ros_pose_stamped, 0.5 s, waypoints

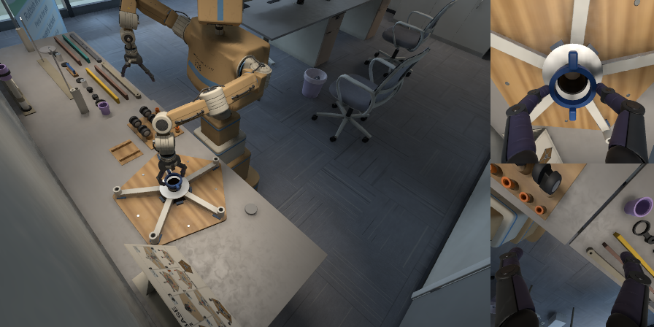R 299 -361 188, 0 -1 -100, 64 -77 0, 126, tips 0 -85 140, 0 85 140. L 522 284 106, 0 0 -100, -99 16 0, 70, tips 0 45 146, 0 -42 147. Base. Camera 837 942 1067, -50 -41 -76, -72 69 9
right_pose: {position: {x: 0.2986, y: -0.3614, z: 0.1878}, orientation: {x: 0.941, y: 0.339, z: -0.002, w: 0.003}}
right_gripper: {position: 0.1261}
right_thumb: {thumb_x: 0.0000, thumb_y: -0.0850, thumb_z: 0.1396}
right_index: {index_x: 0.0000, index_y: 0.0847, index_z: 0.1404}
left_pose: {position: {x: 0.5218, y: 0.2844, z: 0.1058}, orientation: {x: -0.650, y: 0.760, z: 0.002, w: 0.001}}
left_gripper: {position: 0.0700}
left_thumb: {thumb_x: 0.0000, thumb_y: 0.0446, thumb_z: 0.1460}
left_index: {index_x: 0.0000, index_y: -0.0421, index_z: 0.1468}
base: {forward: 0.0000, left: 0.0000, turn_left: 0.000}

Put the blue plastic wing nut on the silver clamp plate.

right_pose: {position: {x: 0.2986, y: -0.3616, z: 0.1877}, orientation: {x: 0.941, y: 0.339, z: -0.002, w: 0.003}}
right_thumb: {thumb_x: 0.0000, thumb_y: -0.0856, thumb_z: 0.1399}
right_index: {index_x: 0.0000, index_y: 0.0849, index_z: 0.1402}
left_pose: {position: {x: 0.5210, y: 0.2823, z: 0.0947}, orientation: {x: -0.660, y: 0.751, z: 0.000, w: 0.003}}
left_gripper: {position: 0.0548}
left_thumb: {thumb_x: 0.0000, thumb_y: 0.0314, thumb_z: 0.1449}
left_index: {index_x: 0.0000, index_y: -0.0239, index_z: 0.1447}
base: {forward: 0.0000, left: -0.0001, turn_left: 0.000}
